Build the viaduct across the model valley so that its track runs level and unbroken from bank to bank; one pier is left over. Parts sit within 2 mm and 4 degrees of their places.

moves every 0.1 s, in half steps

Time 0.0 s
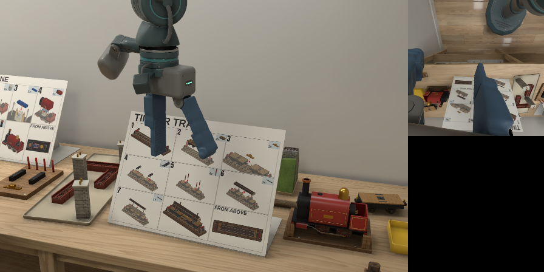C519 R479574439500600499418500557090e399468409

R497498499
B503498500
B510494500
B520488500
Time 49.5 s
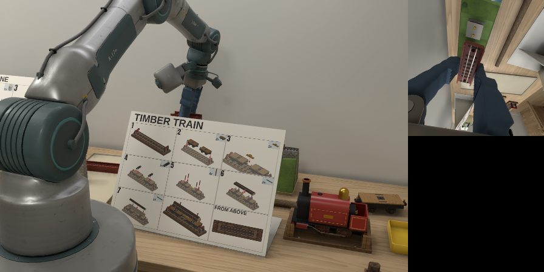C519 R486608594477597507464498407033e464511506

R517550501503490501500
R503540498
R501528497
R501512497
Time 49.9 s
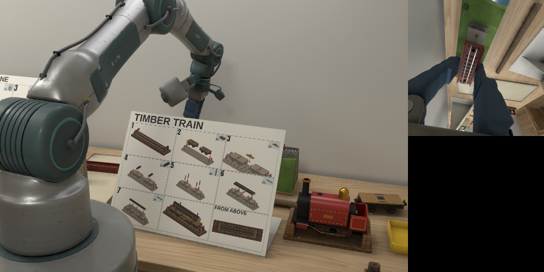C519 R487616594477597507467499406033e466517508

hold
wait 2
R499500498
R499504498
R501508497501498497500
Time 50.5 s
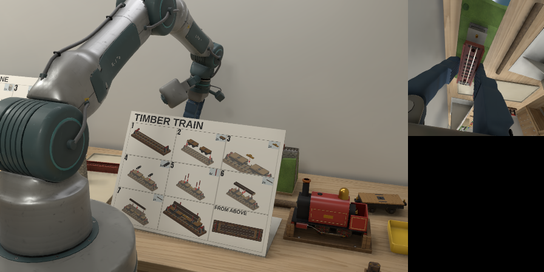C519 R487617594477597507467499406033e467517509

R501508497
R499508498
R501508497
R501508497
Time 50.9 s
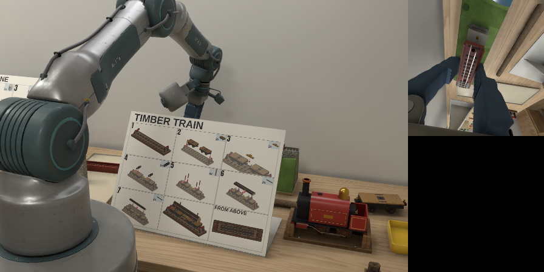C519 R487620594478597507467499405033e466518509

R496504498
R492502498
R493502500
R497506499
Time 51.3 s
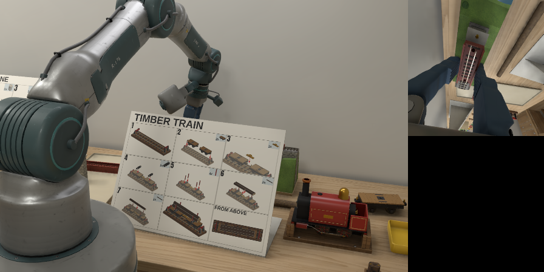C519 R486621594478597507467500406033e466519510

R499508498
R501510497
R501510497
R500506496
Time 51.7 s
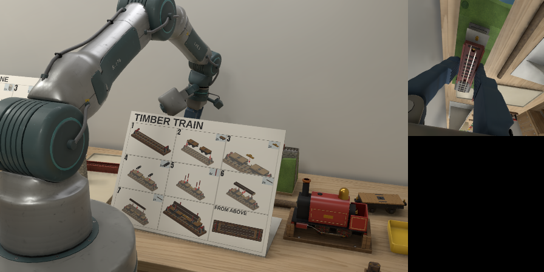C519 R486623594478597507467499405033e466520510

hold
hold
R501498497500500500500
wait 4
R501496497
hold
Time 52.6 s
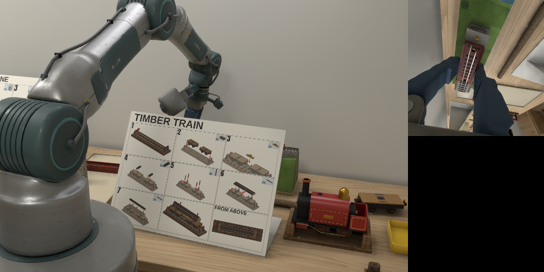C519 R486623594478597508467500406033e466520510

hold
hold
R500498496500500500518
hold
hold
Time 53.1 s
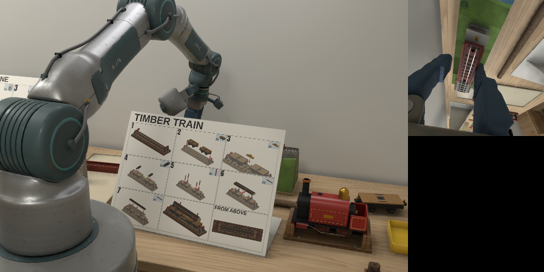C519 R487623594478597507467500406051e466520510

R499496498
hold
hold
R502482492
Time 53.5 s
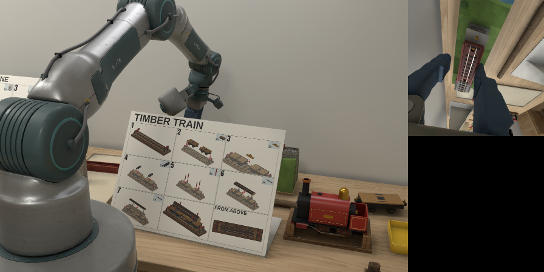C519 R486623594478597507467499406051e466520510

R502468487
R480460498501500497500
R454462517501500494500
R428476535503498489500
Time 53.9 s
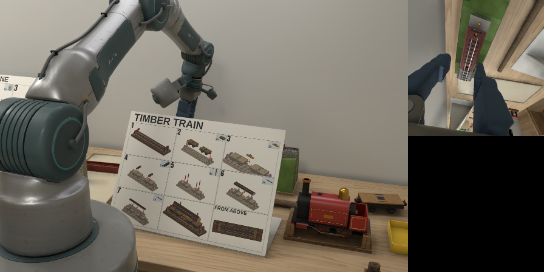C519 R480616596481598508467501406051e463515509

R414488547507498481503
R405496547514498477500
R402496540519498477500
R401496526517498482500
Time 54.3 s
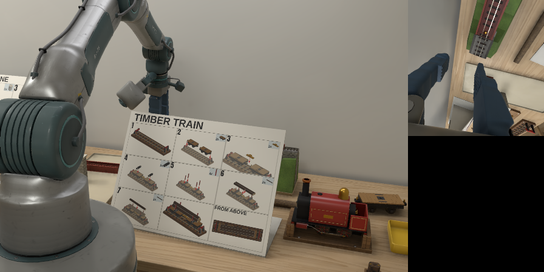C519 R460616606496598518470516406054e448510510

R395496513513496487500
R395496497507496493500
R394496481500496496500
R397496467489496497500
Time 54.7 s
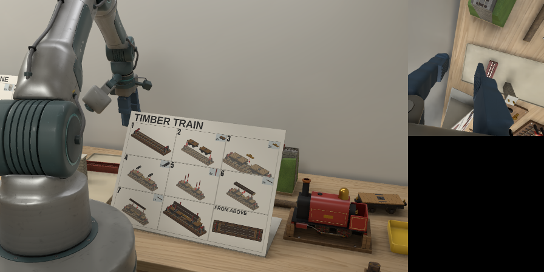C519 R440615606501598521473521406054e434505509

R399502455479496497500
R406514450474496493500
R414532450475496490500
R437560459478496488500
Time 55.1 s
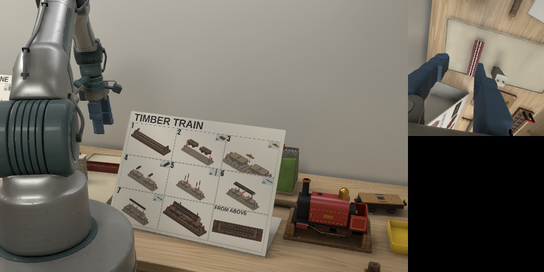C519 R419619597507600505476507403054e422508510

R461580472484498489500
R483584484491498494500
R497570492
R504550495500500500500
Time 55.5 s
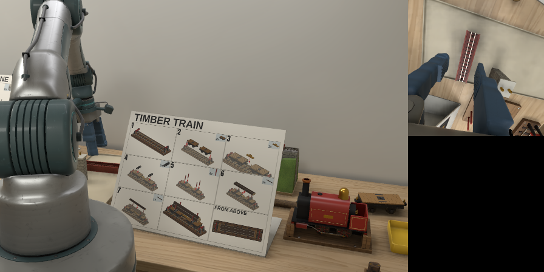C519 R414638593512599497478500402054e417519516

R505532497
R502516496
hold
hold
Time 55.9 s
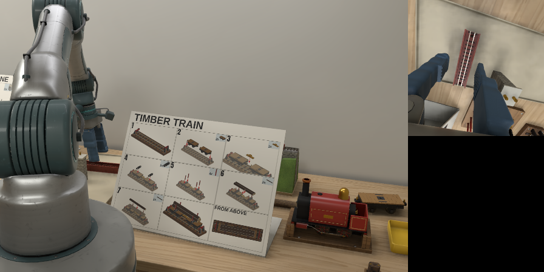C519 R415641593512599497478500402054e417522517

hold
hold
R506518501
R509538504501500497500
R510544505
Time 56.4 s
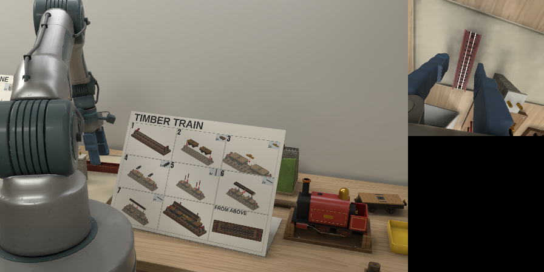C519 R416646594513599497478500402054e417526519

R506532506
R504516502
hold
R501496497
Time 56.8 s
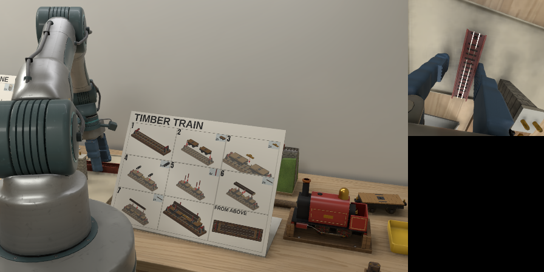C519 R416651595514599497478500402054e417530520

R500496496500500500460
R501496497500500500460
R501496497500500500460
R501496497500500500460
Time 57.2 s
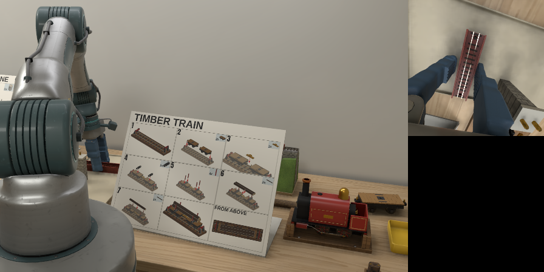C519 R416650595514599497478500402040e417530520

R501498497500500500467
hold
hold
hold
R501474497
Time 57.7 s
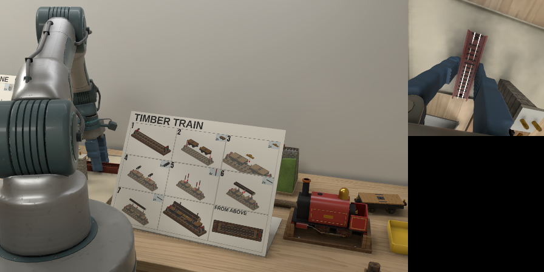C519 R416650595514599497478500402033e417530520

R501448497
R502422496503500501500
R504408495
R510396496505502504500
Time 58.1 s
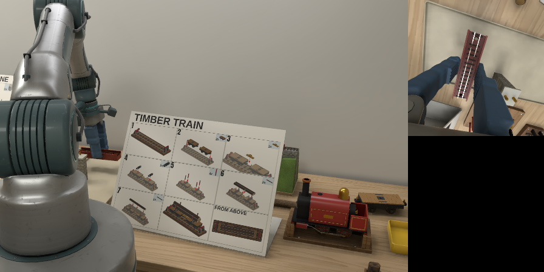C519 R417639595513599498478501402033e418520516

R515392498508502505500
R525392499511502507500
R534396498513502506500
R547402497515502505500
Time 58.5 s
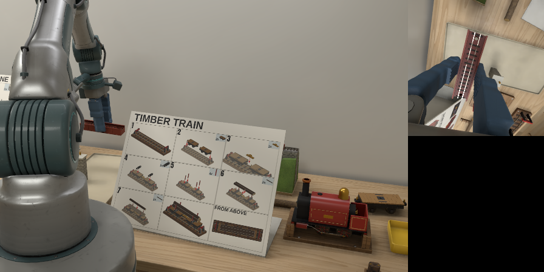C519 R421617595509599505476507403033e423503507

R562410494517502504500
R577428492517502504500
R590446489513504502500
R600468490509504499500
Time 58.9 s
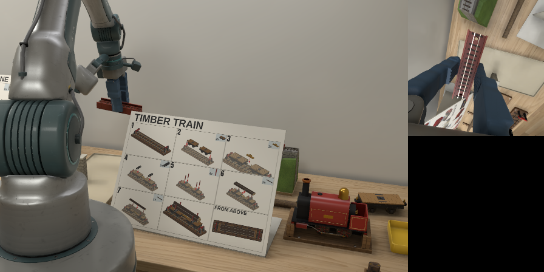C519 R435600594506598517475518405033e431491497

R606482488506504499500
R608492487501504497500
R606496486496504498500
R605498484493504497500
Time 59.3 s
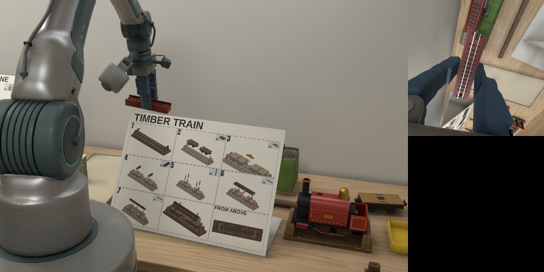C519 R458597592507598519472520406033e442490496

R607498483491504496500
R607498483487504498500
R607500483484504501500
R607500483484502501500
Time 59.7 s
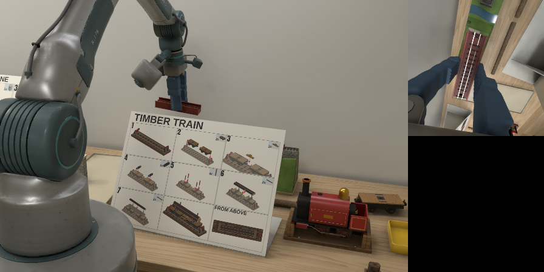C519 R481597589508599510470512405033e453496499

R607504483487502501500
R603514483489504502500
R598524484491504501500
R581538487494502501500
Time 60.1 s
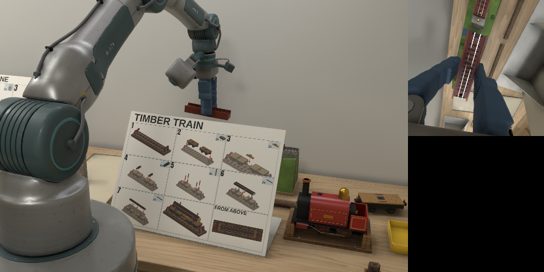C519 R503600585506600500468502405033e465506503

R562550490497502499500
R535554492
R516548495
R503536498
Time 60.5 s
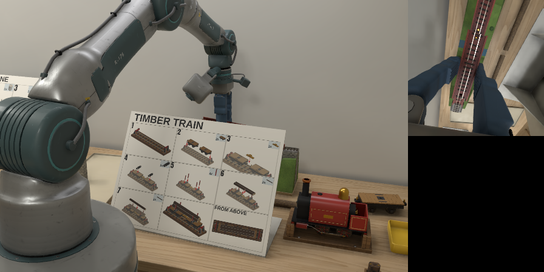C519 R515612584505600497467499406033e470515505

R499526498
R499510498
hold
R498496497501500502500
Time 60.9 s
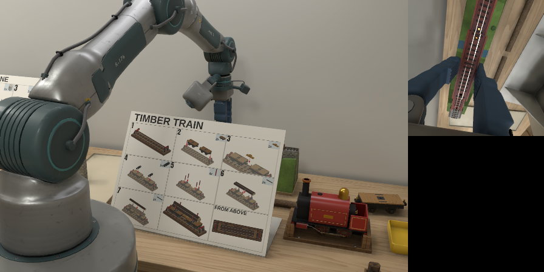C519 R515616584506600498467500406033e471516506

hold
hold
hold
R499500498
R499504498499500498500
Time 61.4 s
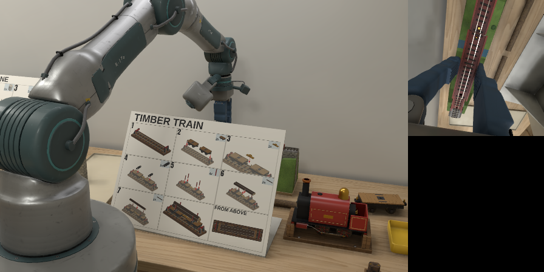C519 R515616584505600498467500406033e471516506

R499508498
R499508498
R504506495
R507502493
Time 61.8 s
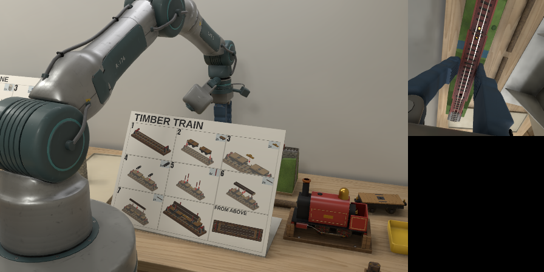C519 R515618584506600497467499406033e471518507

R507502493
R504506495498500497500
R501508497497500492500
R497508499496500490500
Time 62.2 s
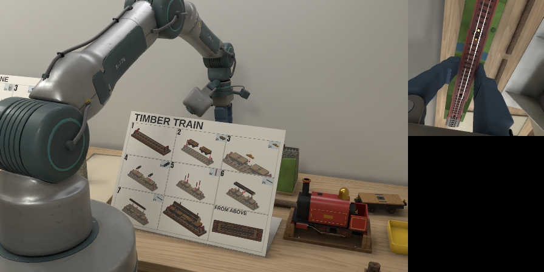C519 R516620584509599496467499406033e471519507

R496506498497500492500
R496508498
R498508497501500497500
R499508498499500498500
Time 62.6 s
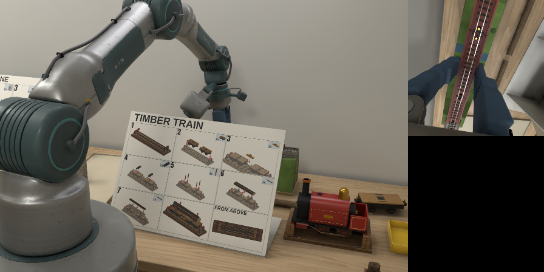C519 R516622584513599495467499406033e470519508

R499508498
R499508498
R498504497
hold
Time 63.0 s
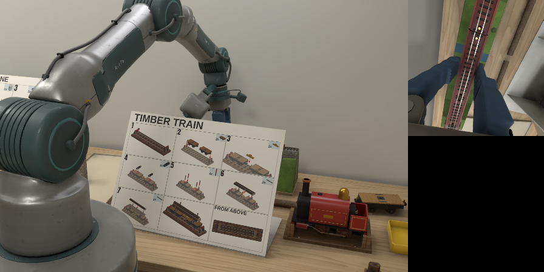C519 R516623584513599494467499406033e470521509

R498502497500500500500
hold
R499498498
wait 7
R499496498500500500518
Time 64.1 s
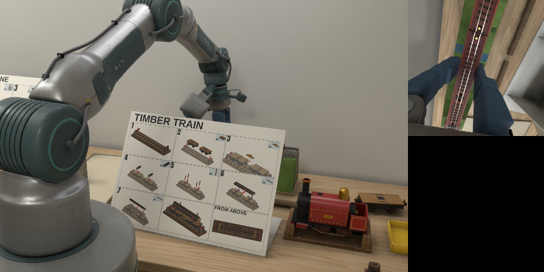C519 R516623584513599494467499406033e470521509

hold
R501498497
hold
hold
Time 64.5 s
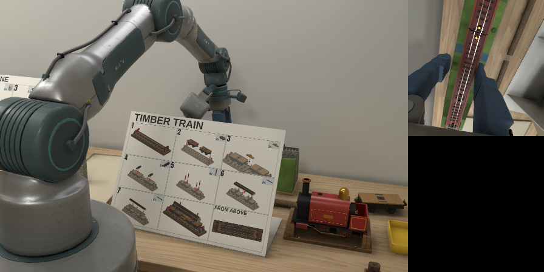C519 R516624584513599494467499406051e470521509

hold
R494480494
R488462489
R483436484502500499500
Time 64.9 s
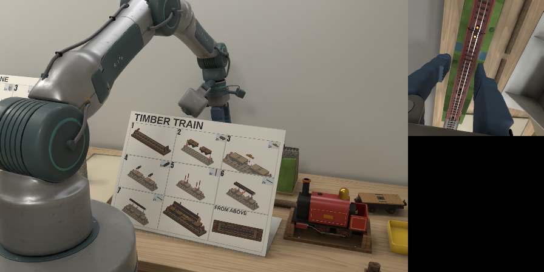C519 R514619583513599494467499406051e469517508

R479420478504500500500
R473414460510500501500
R467420443516500499500
R465426432518498498500
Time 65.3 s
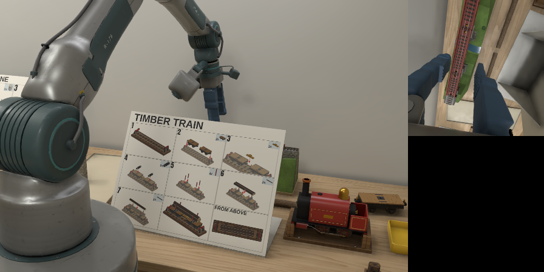C519 R508602574514599504467508406051e463498496

R466432434516498499500
R474448448512500500500
R481462462507500500500
R490480480
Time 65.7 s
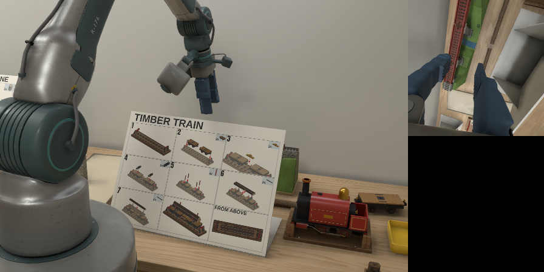C519 R503592564515598513468517407051e457482482

hold
hold
hold
hold
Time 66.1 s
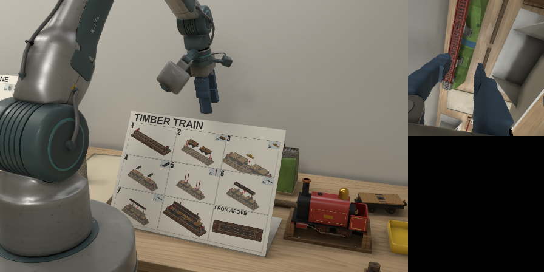C519 R503592564514598512468516407051e457481481

hold
R498496497
hold
hold
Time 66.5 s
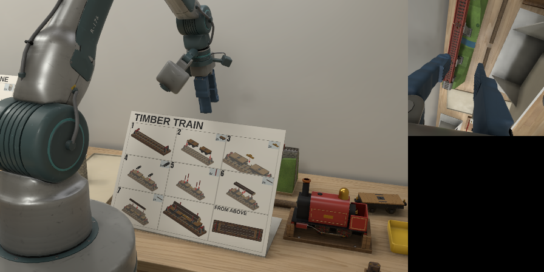C519 R502591564514598512468516407051e457481481

hold
hold
hold
hold
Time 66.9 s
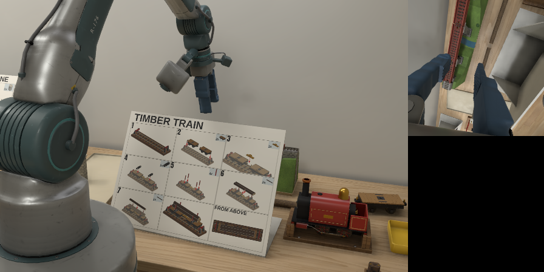C519 R502591564514598512468516407051e457481481

done
